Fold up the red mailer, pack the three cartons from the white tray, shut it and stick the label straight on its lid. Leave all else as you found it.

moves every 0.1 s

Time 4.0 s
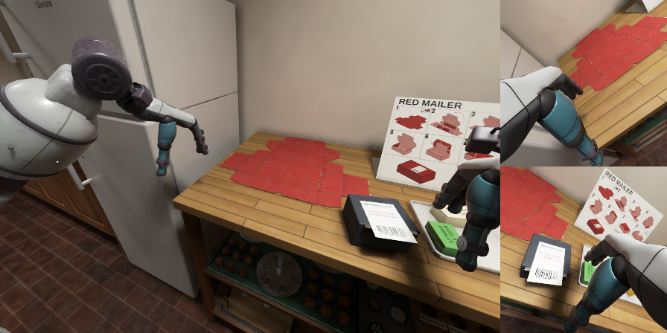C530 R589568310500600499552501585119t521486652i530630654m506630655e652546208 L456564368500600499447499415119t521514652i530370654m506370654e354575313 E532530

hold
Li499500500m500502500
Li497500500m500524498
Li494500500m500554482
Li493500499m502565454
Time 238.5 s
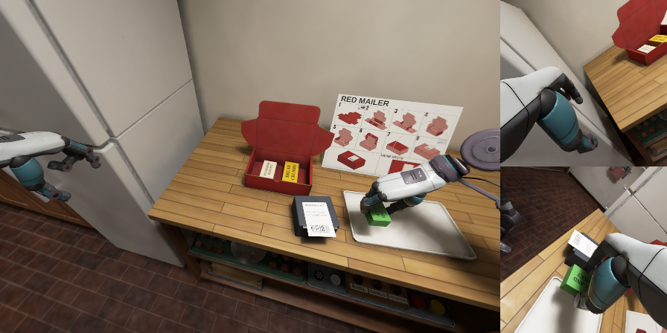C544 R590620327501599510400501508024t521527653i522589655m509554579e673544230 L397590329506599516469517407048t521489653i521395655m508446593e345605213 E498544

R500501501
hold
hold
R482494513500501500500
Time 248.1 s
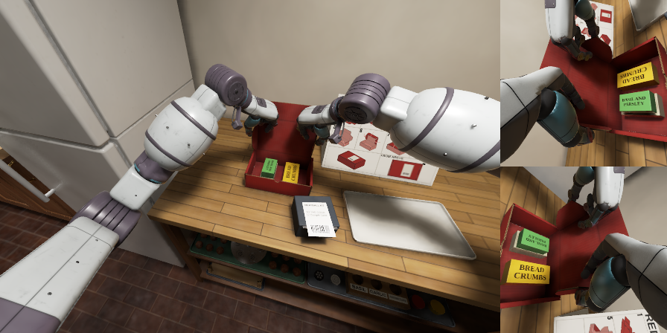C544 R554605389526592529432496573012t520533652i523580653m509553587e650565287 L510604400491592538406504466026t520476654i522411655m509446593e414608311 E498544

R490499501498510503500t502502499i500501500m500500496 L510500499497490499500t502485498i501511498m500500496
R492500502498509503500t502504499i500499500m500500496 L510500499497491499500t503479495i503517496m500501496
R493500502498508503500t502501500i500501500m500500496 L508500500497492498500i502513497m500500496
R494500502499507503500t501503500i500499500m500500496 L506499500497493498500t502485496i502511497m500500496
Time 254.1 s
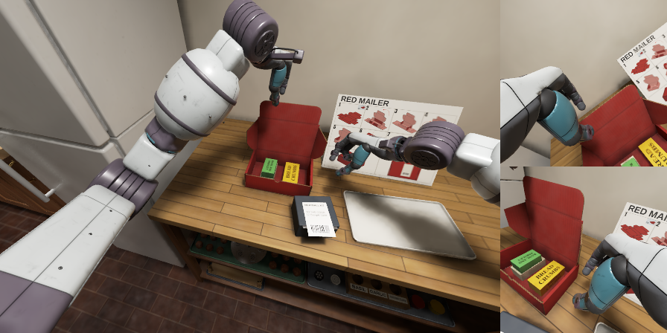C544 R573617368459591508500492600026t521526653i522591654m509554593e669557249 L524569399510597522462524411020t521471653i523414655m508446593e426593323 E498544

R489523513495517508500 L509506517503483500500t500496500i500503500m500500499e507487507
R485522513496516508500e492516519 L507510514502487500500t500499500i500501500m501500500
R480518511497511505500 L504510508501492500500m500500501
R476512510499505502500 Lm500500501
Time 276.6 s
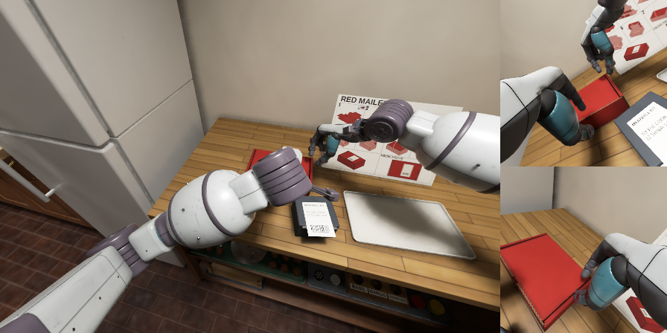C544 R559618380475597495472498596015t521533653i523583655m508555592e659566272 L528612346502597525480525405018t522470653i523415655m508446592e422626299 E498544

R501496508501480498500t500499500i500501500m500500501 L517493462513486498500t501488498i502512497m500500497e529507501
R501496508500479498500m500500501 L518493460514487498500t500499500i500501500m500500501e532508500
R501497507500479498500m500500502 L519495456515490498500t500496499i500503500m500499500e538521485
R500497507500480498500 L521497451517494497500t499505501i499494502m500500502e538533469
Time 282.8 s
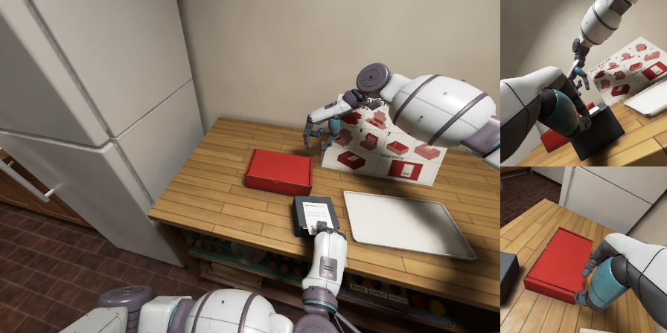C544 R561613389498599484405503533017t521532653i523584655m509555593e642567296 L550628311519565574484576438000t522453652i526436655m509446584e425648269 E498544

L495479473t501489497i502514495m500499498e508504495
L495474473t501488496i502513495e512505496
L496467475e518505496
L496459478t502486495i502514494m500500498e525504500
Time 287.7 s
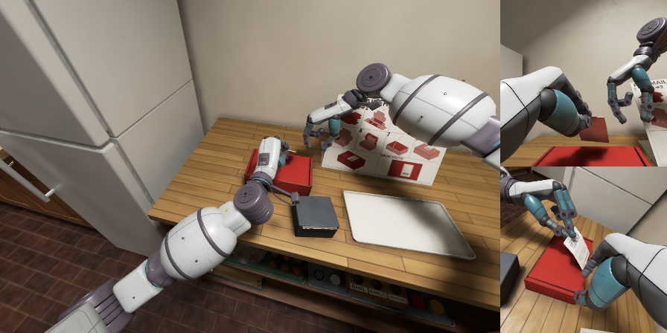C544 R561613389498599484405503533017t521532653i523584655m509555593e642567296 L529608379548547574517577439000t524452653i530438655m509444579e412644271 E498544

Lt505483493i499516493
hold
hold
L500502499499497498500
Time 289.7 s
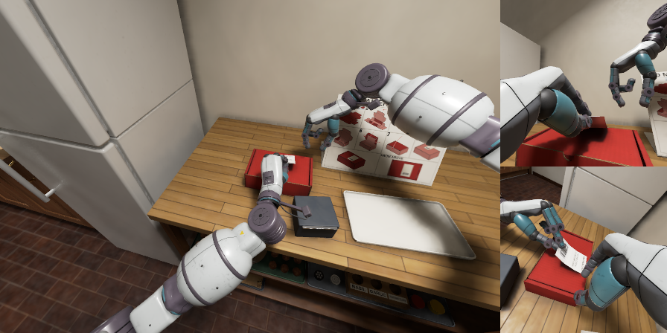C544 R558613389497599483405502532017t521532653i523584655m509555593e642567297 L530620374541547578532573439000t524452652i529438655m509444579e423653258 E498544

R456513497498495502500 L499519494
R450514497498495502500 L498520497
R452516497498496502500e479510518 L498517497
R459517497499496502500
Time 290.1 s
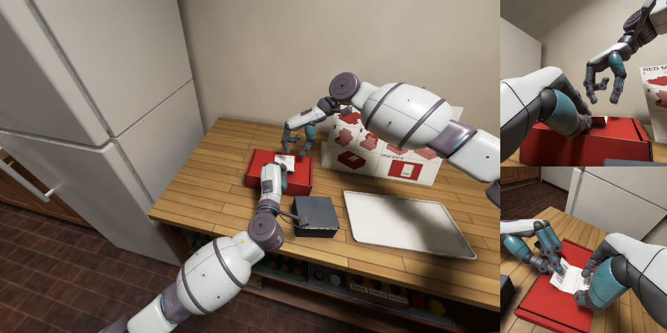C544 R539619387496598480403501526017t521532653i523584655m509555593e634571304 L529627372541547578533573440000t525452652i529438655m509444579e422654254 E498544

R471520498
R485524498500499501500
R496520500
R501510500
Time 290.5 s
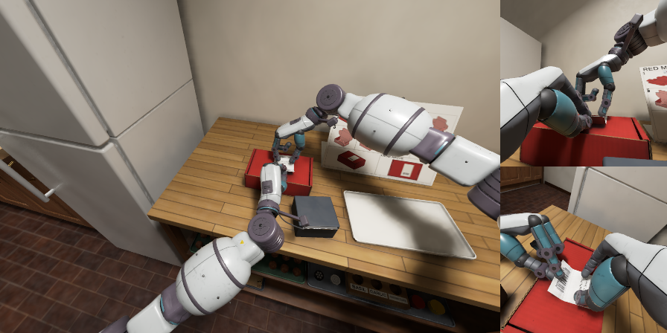C544 R533627387495598480403500524017t521532653i523584655m509555593e629576306 L529627372541547578532573439000t524452652i529438655m509444579e422654253 E498544

R501502500
hold
hold
hold
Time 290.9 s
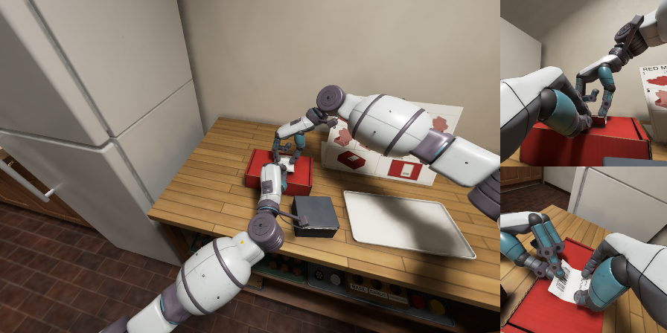C544 R534627387495598480403500524017t521532653i523584655m509555593e629576306 L529627372541547578532573439000t524452652i529438655m509444579e422654254 E498544

hold
L499501500
hold
hold
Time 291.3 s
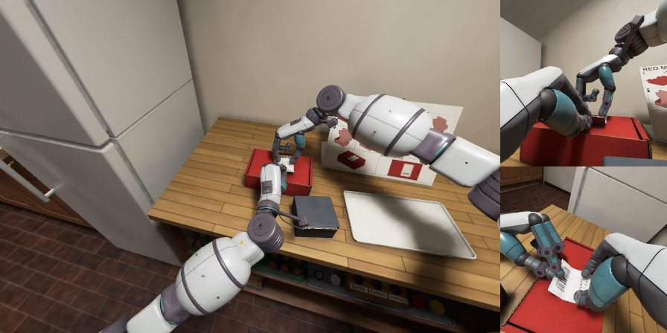C544 R534627387495598480403500524017t521532653i523584655m509555593e629576306 L529627372541547578532573440000t525452652i529438655m509444579e422654254 E498544

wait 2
R500502501
R500504501
R499506500
R499506500
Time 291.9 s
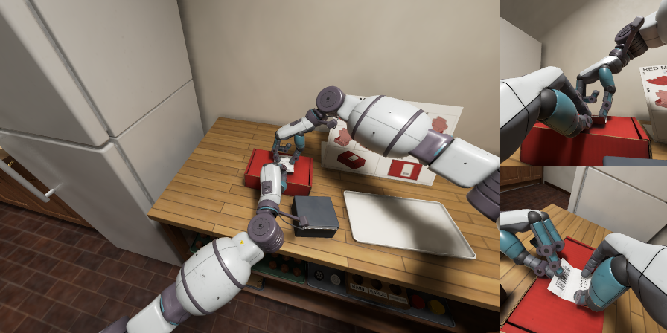C544 R534628387495598480403500524017t521532653i523584655m509555593e629577306 L529627372541547578532573440000t525452652i529438655m509444579e422655253 E498544

R500507500
hold
hold
hold
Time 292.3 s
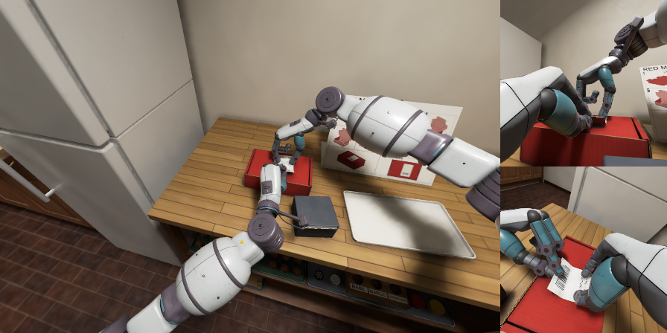C544 R534628388496598480403500524017t522532653i523584655m509555593e629577306 L529627372541547578532573440000t525452652i529438655m509444579e422655254 E498544

hold
hold
R500504500499499500500i499500500
R500502500499500500500t499500501
R500501500499502500500 L498500502500502500500
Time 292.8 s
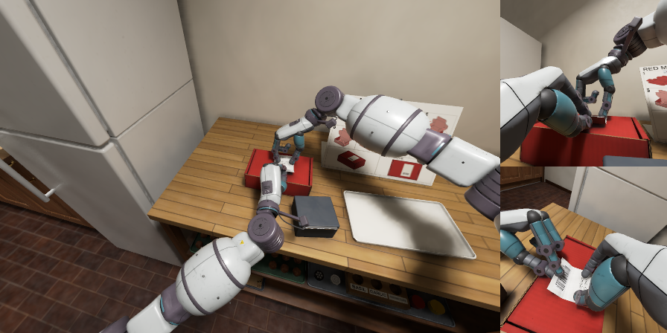C544 R534628387496598479403501524016t522532653i523584655m509555593e629576307 L529627372541547578532573439000t525452652i529438655m509444579e422655253 E498544

R500501500500504500500 L497500502500504500500
R500501500500505501500 L496500502499505500500
R500502500500505501500 L496500502499505500500
R500502500500505501500 L496500502500505500500
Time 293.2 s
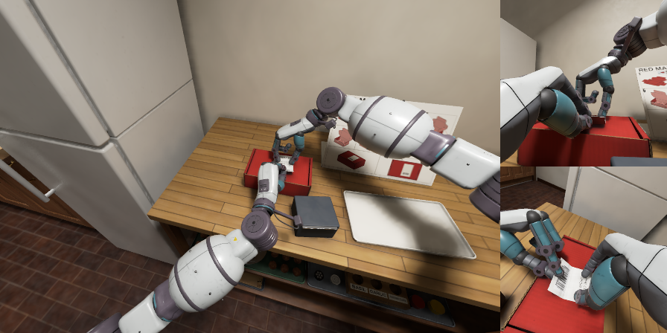C544 R534628387495598480405501530016t521533654i523584655m509555593e630576305 L528627372546547575528573437000t525452652i529438655m509444579e417653255 E498544

R500502500500504500500 L496501502500504500500
hold
hold
Rt500499499
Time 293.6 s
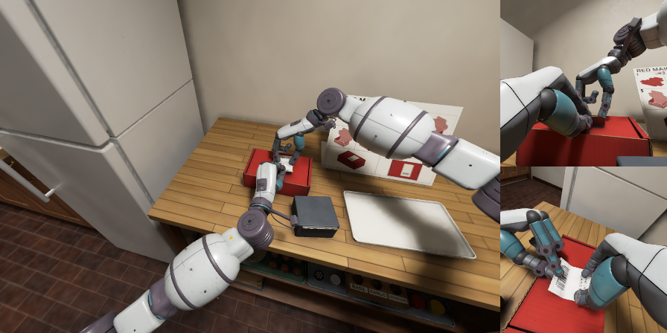C544 R534628387494598480405501533016t521533654i523584655m509555593e631576305 L528627372548547574527573437000t525452652i529438655m509444579e415652256 E498544

hold
hold
Rt500499500
hold
R500500503500499500500
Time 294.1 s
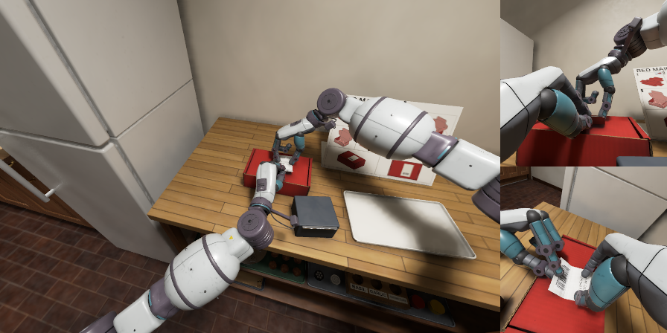C544 R534628387494598480406501533017t521532653i523584655m509555593e631576305 L528627372548547574527573437000t525452652i529438655m509444579e415652256 E498544

R501497510500497500500t501504500i501496500m500500498
R501497516500495500500t501506499i501494499m500499496
R500501519500495500500t500499500i500501500m500500501
R500505515500496500500
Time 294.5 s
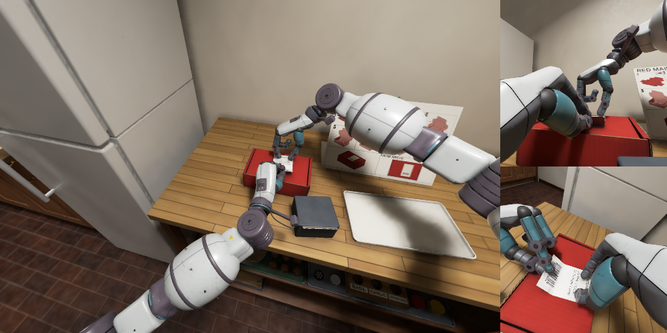C544 R534628393495598480404501527013t522534653i523582654m509554592e627577308 L528627372548547574527573437000t525452652i529438655m509444579e415652255 E498544

hold
hold
R501502500500500500500t499499501
hold
hold
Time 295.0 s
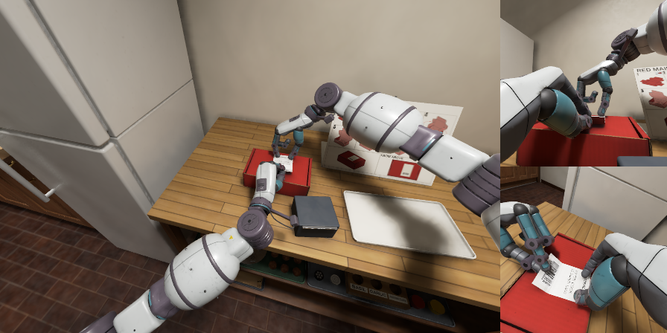C544 R534628394495598479403500526015t522534653i523584655m509555593e625577310 L528627372548547574527573437000t525452652i529438655m509444579e415652256 E498544

R500505500t499498500
R500507500t498497500
R500508500
R500509500
hold
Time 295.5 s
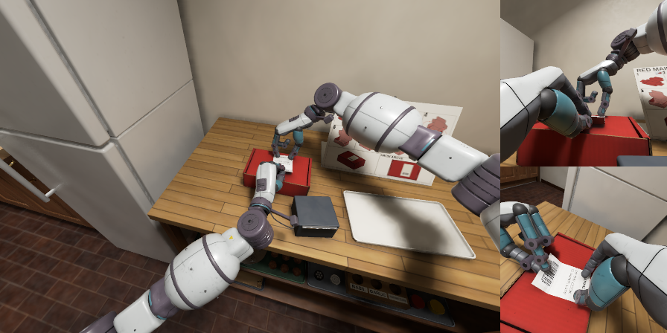C544 R534628395495598480403501526016t522533653i523583655m509555593e624577310 L528627373548547574527573437000t525452652i529438655m509444579e415652256 E498544

hold
R501510500t497497501
hold
Ri499501501
hold
Rt496497501
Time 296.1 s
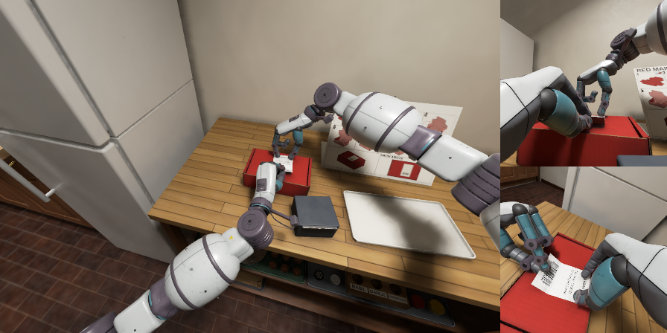C544 R534628395495598480403501526016t522533653i523583655m509555593e624577310 L528627373548547574527573437000t525452652i529438655m509444579e415652256 E498544

R501510500 L500499502
L500498504e497496505
Ri499502500 L501496505
Rt496496500 L501496506
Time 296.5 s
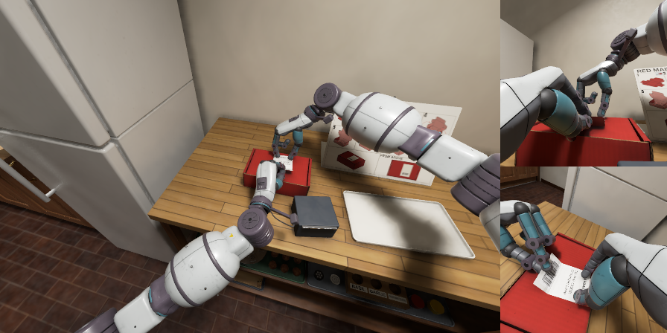C544 R534628395495598480403501526015t522533654i523583655m509555593e624577310 L528626374548547574527573437000t525452652i529438655m509444579e414651258 E498544

L501497506
Ri499502500 L501496507
Ri499503500 L501496507
L501496507
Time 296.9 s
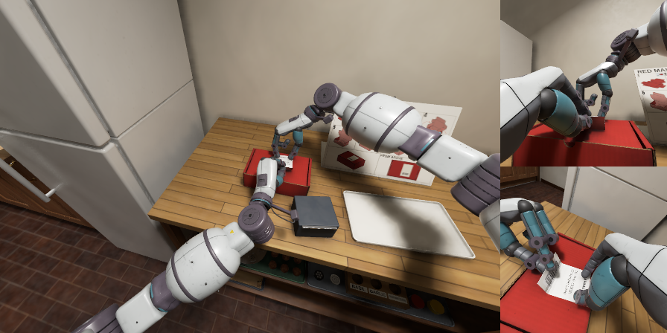C544 R534628395495598480403501526016t522533653i523583655m509555593e624577310 L528625375548548574526573436000t525453652i529438655m509444579e415651259 E498544

L501496505
L501495504
Rt495495500 L501494503
L501493502
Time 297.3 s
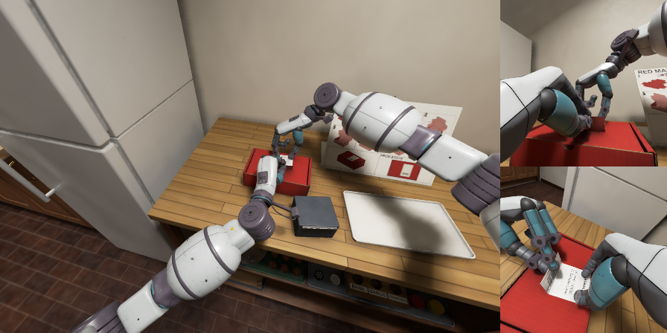C544 R534628395495598480403501526016t521532653i523583655m509555593e624577310 L529623376548548574526572436000t524453653i529438655m509444579e416650261 E498544

L500493501
Rt496496501 L500494501
R501511499 L500495502
R501511499i499503501 L500501501500500500500
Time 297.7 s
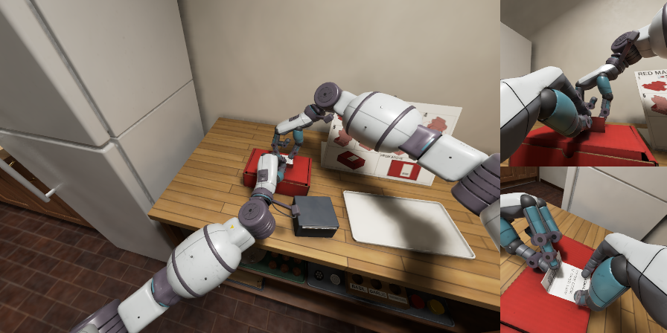C544 R534628395495598480403501526016t521532653i523584654m509555593e624577310 L529621377548548574526572436000t524453653i529438655m509444579e416650262 E498544

hold
hold
hold
hold
hold
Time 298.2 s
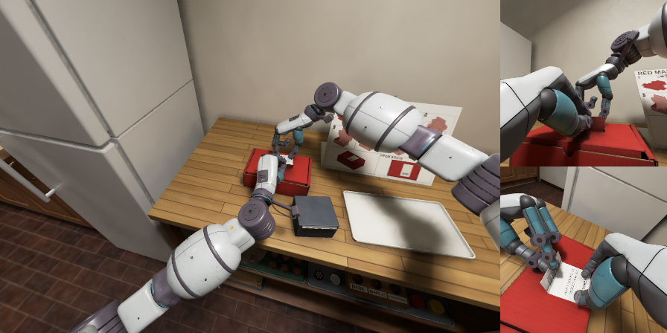C544 R534628395495598480403500526016t521532653i523583655m509555593e624577310 L529622377547548574526572436000t524453653i529438655m509444579e416650261 E498544

L500505500501500499500
R501510499i499504501 L500509498
L499511497501500499500
Ri499504500 L499509496
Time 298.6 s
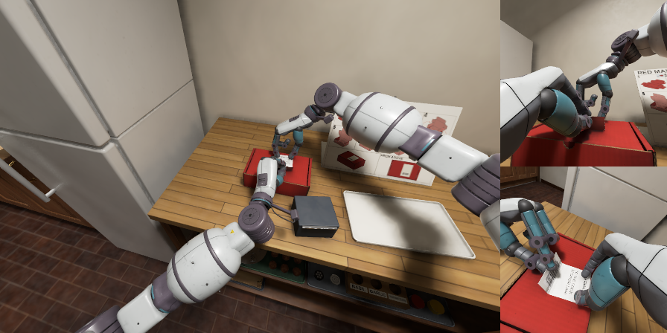C544 R534628395495598480403500526016t521533653i523584655m509555593e624577310 L528625375548546574527573437000t525452652i529438655m509444579e416651259 E498544

L499509495
R500509500t497495501i499503500 L498509495t505487495i499514494
Lt501496499i499504499
R501510500i500501500 L499504500t500501500i501499500
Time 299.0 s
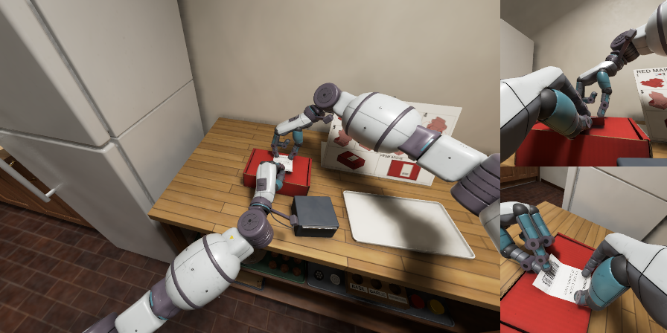C544 R534628395495598480403501526017t521532653i522586655m509555593e624577311 L528627373548546575527573437000t524453653i528438655m509444579e415652256 E498544

Ri499500500 Li501499501
Ri500499500 Lt501501500i501499501
Lt500501500i500499500
Rt498495500i500499500 Lt500503500i501497500
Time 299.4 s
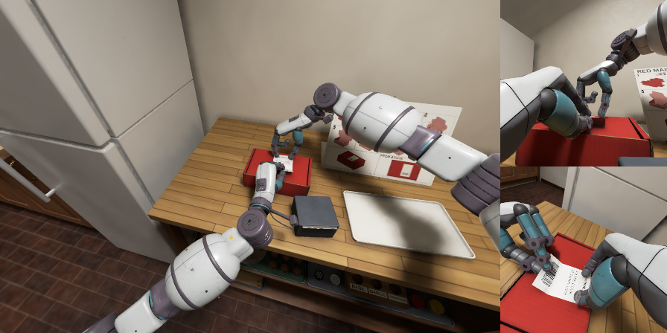C544 R534628395496598480403501526018t521532654i522586655m509555593e624577310 L528627373548546575527573437000t525455653i529436655m509444579e415652255 E498544

Ri500498500 Lt499504500i500496500
hold
Lt500503500
Lt500504500i500498500m500500501
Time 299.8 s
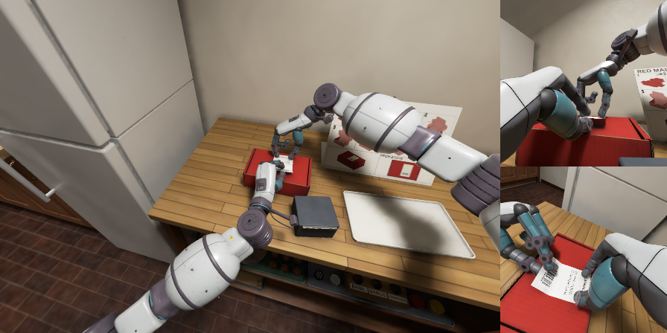C544 R534628395495598480403500526018t521531653i522585655m509555593e624577310 L528627373548546575527573437000t524458652i529432655m509444579e415652255 E498544

Rt498497501i500498500 L500498503t498509500i497491500m500501506
L499496505t497512500i496490500m500502509
L499496505t497512500i496492500m500502509
Rt498497501 L499498502t497509501i497497500m500500507
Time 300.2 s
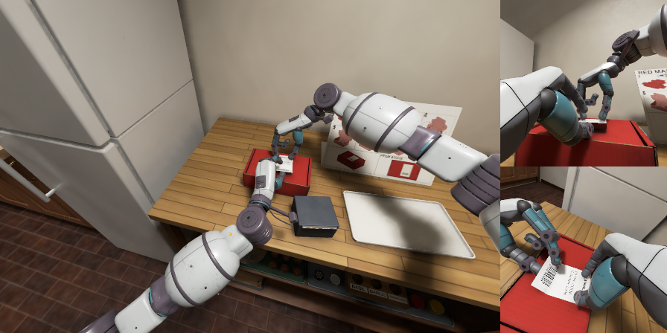C544 R534628395495598480403500526018t521531653i522585655m509555593e624577310 L527625375548546575527573437012t523467652i525422655m509446589e415652257 E498544

Ri500497499 L497499492t497507501i498499500m500500505e492499496
L495498482t497505501e487499491
Rt496497500 L496495480498503505500e481495499
Rt492497500 L498491483497505510500t497504500e477488513
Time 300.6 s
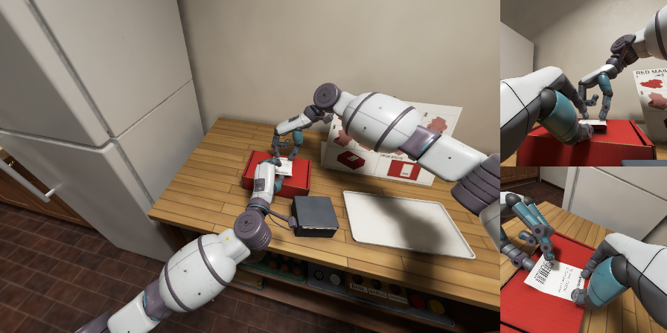C544 R534628395495598479403501526015t527533653i523582654m509555593e624577310 L526624370547549573523573436016t520470653i524422655m509446592e412651255 E498544

Rt490497500 L502487492495506515500t498503500e476479531
Rt489496500i499501500 L505485500494507518500t500498500
Rt489496500 L508486508494508519500t502494500
Ri499502501 L508489510493508519500t502493500
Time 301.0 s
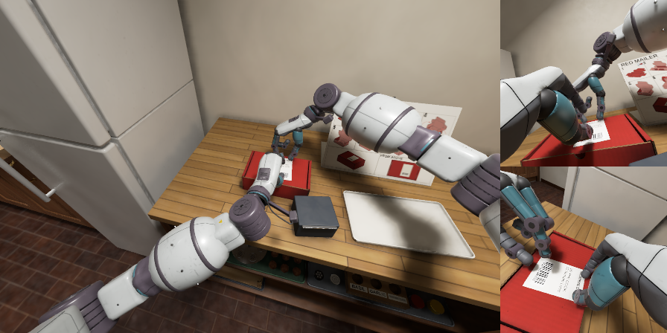C544 R534628395496598479404501526016t524532653i523582654m509555593e624577310 L528619369540564566500572431014t520468653i524422655m509446592e405642270 E498544

Rt489497500 L509490512493507518500t502494500
Rt489497500i499502501 L509493515494506517500t501496500e497466547
Rt490497500 L509504519496505512500
R502511502i500503500 L507515521t500498500
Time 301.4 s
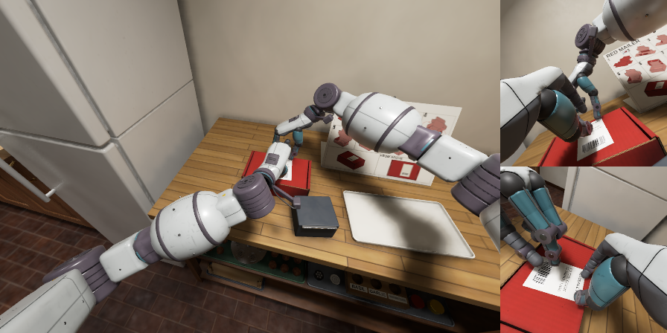C544 R534628395495598479403501526016t521532653i523582655m509555593e624577311 L531618374531575559480566427009t521463653i524422655m509446592e403630287 E498544

Ri499503500 L505521516498501501500t500499500
R501510501 L502520509
R501510501 L501513504
hold
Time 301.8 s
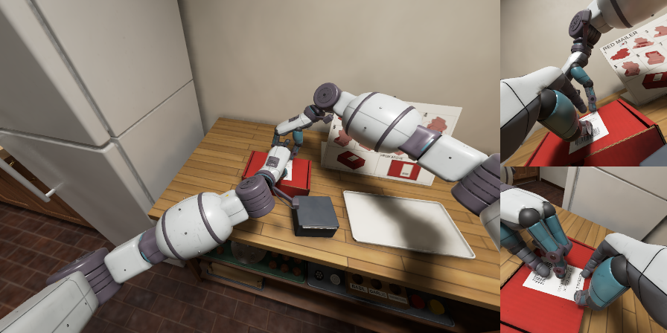C544 R534628395496598479404501526016t521532653i523584655m509555593e624577311 L532625377531575558480565426008t521463653i524422655m509446592e405632286 E498544

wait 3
Rt492497499
hold
L501502503
Rt495497500 L501503504
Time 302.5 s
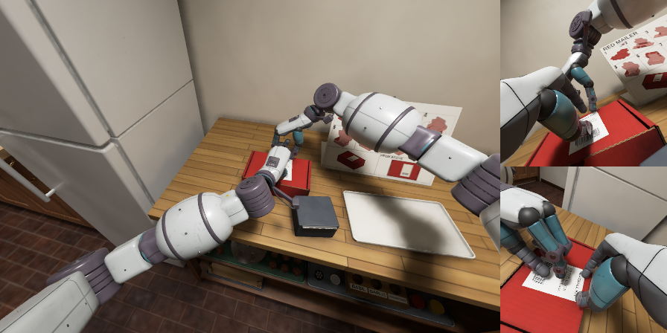C544 R534628395495598480403501526017t518531653i523584655m509555593e624577310 L532625377531575558480565426008t521463653i524422655m509446592e405632286 E498544

Rt497498500
Rt497498501
Rt498498501
Rt499498501
L500502501
Rt499498501 L500505501
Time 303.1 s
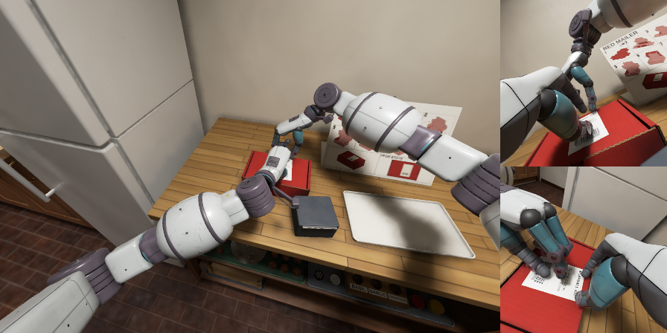C544 R534628395496598480403501526017t519532653i523584655m509555593e624577310 L532625377531575558480565426008t521463653i524422655m509446592e405632286 E498544

Rt500498501 L500507501
L500509502
L500510502
Rt501497500
